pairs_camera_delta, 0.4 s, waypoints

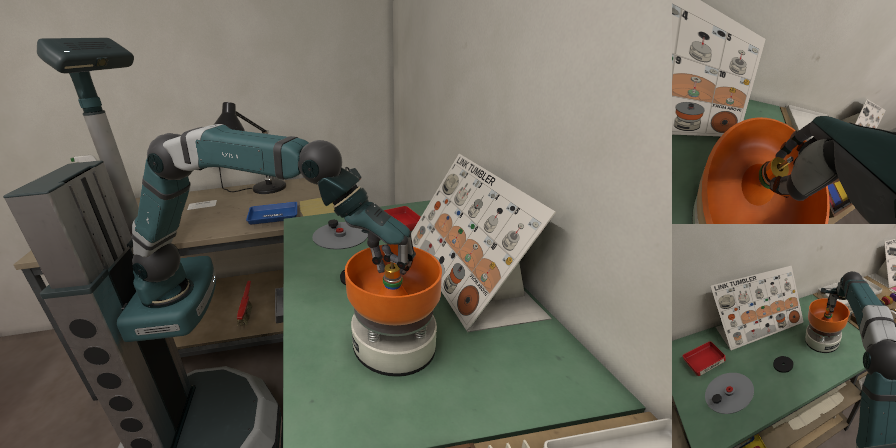R 105 81 687, 15 84 52, 82 19 -53, 11, tips 9 29 124, 20 67 125, 6 44 70. Camera 575, -8 -89 -44

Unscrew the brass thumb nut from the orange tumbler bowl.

position x=+0 y=+0 z=+0 rotation rx=-0.1 ry=+0.0 rz=+0.0 grip=-11 thumb thumb_x=-3 thumb_y=+18 thumb_z=-2 index index_x=+5 index_y=-17 index_z=-4 middle middle_x=+0 middle_y=+0 middle_z=+0
